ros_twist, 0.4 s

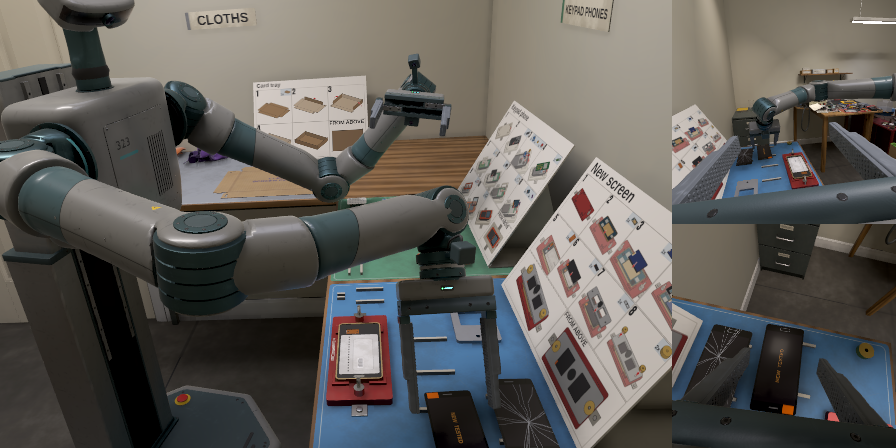R 751 -297 52, 14 -53 -84, -96 -28 1, 97. L 628 174 312, 4 -100 -7, -99 -5 12, 128. Camera 770 -853 576, -26 87 -42, 96 26 -7

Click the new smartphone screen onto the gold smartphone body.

right_twist: {linear: {x: 0.001, y: 0.000, z: -0.002}, angular: {x: 0.00, y: -0.01, z: -0.01}}
right_gripper: {position: 0.097}
left_twist: {linear: {x: -0.001, y: 0.000, z: 0.001}, angular: {x: 0.00, y: 0.00, z: 0.00}}
left_gripper: {position: 0.128}
